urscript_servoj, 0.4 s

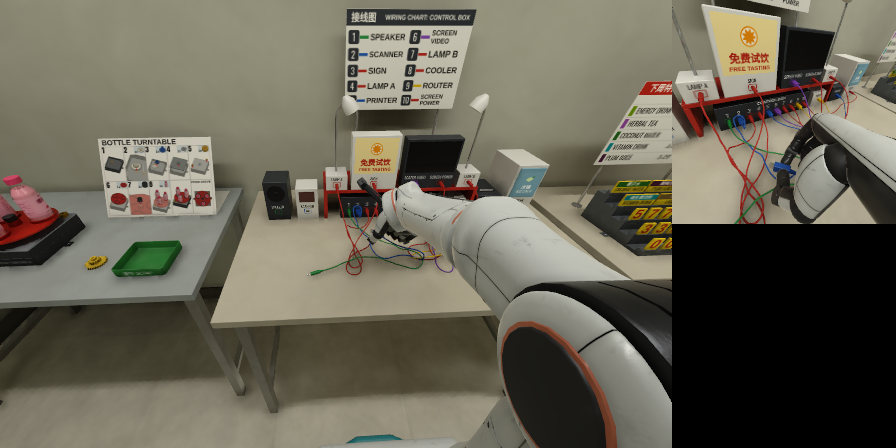R joints 2 -4 121 -28 28 64, 638 -8 108, 29 34 -89, 69 -73 -5, 0, tips 24 52 154, 26 78 157, 9 64 89, -14 61 79, -31 59 72. Torso joints 341. Base. Head -3 37. Camera 28 152 622, 80 -4 -60, -5 -100 0
servoj([0.0288, -0.0753, 2.1058, -0.4915, 0.4845, 1.1126])
rq_move(255)
set_thumb([0.024, 0.052, 0.154])
set_index([0.026, 0.078, 0.157])
set_middle([0.009, 0.064, 0.089])
set_ring([-0.014, 0.061, 0.079])
set_little([-0.031, 0.059, 0.072])
set_torso([0.341])
set_base([0.000, 0.000, 0.0000])
set_head([-0.0513, 0.6441])

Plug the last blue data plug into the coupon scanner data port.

servoj([-0.0149, -0.0650, 2.1439, -0.4336, 0.3606, 1.0312])
set_thumb([0.028, 0.070, 0.145])
set_index([0.030, 0.059, 0.146])
set_middle([0.009, 0.063, 0.089])
